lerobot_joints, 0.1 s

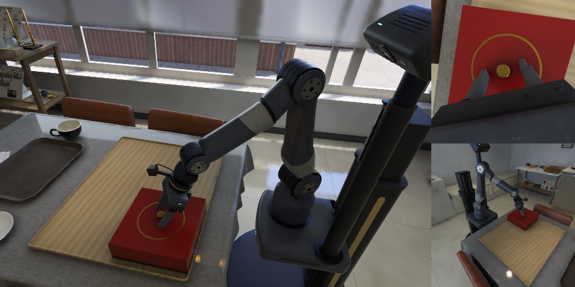R joints -29 19 100 -2 33 5, 474 224 848, 41 20 -89, 44 -90 0, 61. Torso joints 327. Base. Camera 246 721 1496, 12 -80 -58, -98 -18 4
{"j1.pos": -29.0, "j2.pos": 18.8, "j3.pos": 100.4, "j4.pos": -2.5, "j5.pos": 33.5, "j6.pos": 4.6, "grip.pos": 55, "t1.pos": 327.0, "forward.pos": 0.0, "left.pos": 0.0, "turn_left.pos": 0.0}

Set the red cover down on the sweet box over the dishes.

{"j1.pos": -29.0, "j2.pos": 16.5, "j3.pos": 99.0, "j4.pos": -2.3, "j5.pos": 37.2, "j6.pos": 4.4, "grip.pos": 64, "t1.pos": 327.0, "forward.pos": 0.1, "left.pos": 0.0, "turn_left.pos": 0.0}
